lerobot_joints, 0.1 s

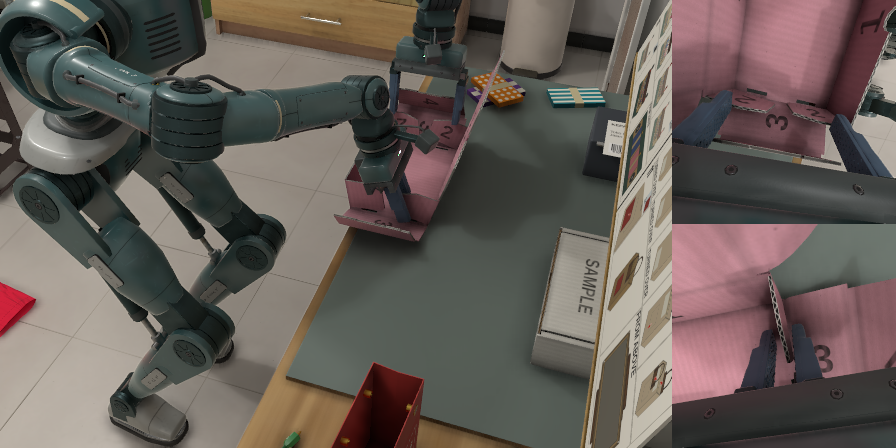R joints 99 27 -111 94 -104 64 -108, 544 -97 31, 35 1 -94, 2 -100 0, 18. L joints 92 32 -91 86 97 -81 -37, 519 109 81, 1 -18 -98, -100 0 -1, 100. Torso joints 301. Base. Camera 754 -1030 851, -24 70 -67, 94 33 0
{"right_j1.pos": 99.0, "right_j2.pos": 26.5, "right_j3.pos": -111.2, "right_j4.pos": 94.4, "right_j5.pos": -103.5, "right_j6.pos": 64.5, "right_j7.pos": -108.2, "right_grip.pos": 16, "left_j1.pos": 91.9, "left_j2.pos": 32.0, "left_j3.pos": -91.0, "left_j4.pos": 85.7, "left_j5.pos": 97.0, "left_j6.pos": -81.4, "left_j7.pos": -36.7, "left_grip.pos": 91, "t1.pos": 301.0, "forward.pos": 0.0, "left.pos": 0.0, "turn_left.pos": 0.0}

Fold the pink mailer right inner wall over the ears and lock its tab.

{"right_j1.pos": 98.8, "right_j2.pos": 26.6, "right_j3.pos": -111.2, "right_j4.pos": 93.7, "right_j5.pos": -103.1, "right_j6.pos": 64.5, "right_j7.pos": -109.1, "right_grip.pos": 19, "left_j1.pos": 91.2, "left_j2.pos": 31.6, "left_j3.pos": -91.5, "left_j4.pos": 84.9, "left_j5.pos": 97.3, "left_j6.pos": -81.4, "left_j7.pos": -36.9, "left_grip.pos": 91, "t1.pos": 300.5, "forward.pos": 0.0, "left.pos": 0.0, "turn_left.pos": 0.0}
